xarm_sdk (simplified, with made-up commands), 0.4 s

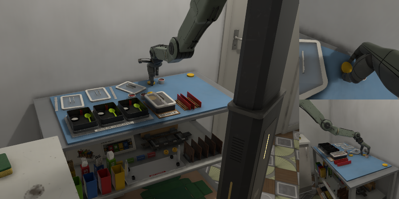R 667 -396 851, 0 0 -100, 69 -72 0, 28, tips 19 22 149, 20 86 150, 8 52 84, -13 48 74. Base. Camera -414 986 1599, 55 -70 -45, -78 -62 1
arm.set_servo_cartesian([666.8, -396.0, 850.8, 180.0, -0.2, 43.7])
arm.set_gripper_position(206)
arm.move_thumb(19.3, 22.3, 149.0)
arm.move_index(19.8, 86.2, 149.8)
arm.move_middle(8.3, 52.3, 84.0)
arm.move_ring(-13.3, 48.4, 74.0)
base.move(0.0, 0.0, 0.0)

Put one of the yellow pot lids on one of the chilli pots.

arm.set_servo_cartesian([666.5, -396.0, 864.7, 180.0, -0.1, 43.7])
arm.set_gripper_position(89)
arm.move_thumb(20.0, 29.7, 148.3)
arm.move_index(20.8, 80.2, 148.8)
arm.move_middle(8.3, 53.1, 78.6)
arm.move_ring(-13.3, 49.4, 71.0)
